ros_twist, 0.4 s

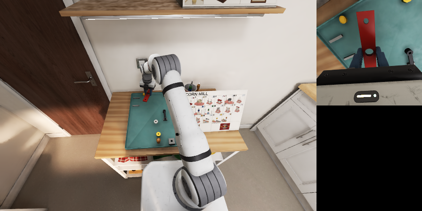R 694 201 973, 0 1 -100, -33 -95 -1, 32. Base. Head -2 50. Camera 2 147 1637, 65 -2 -76, -4 -100 0

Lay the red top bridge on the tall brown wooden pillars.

twist: {linear: {x: -0.011, y: -0.209, z: 0.121}, angular: {x: -0.01, y: -0.01, z: -0.67}}
gripper: {position: 0.000}
cmd_vel: {linear: {x: 0.000, y: 0.000}, angular: {z: 0.000}}
head: {pan: 0.00, tilt: 0.00}
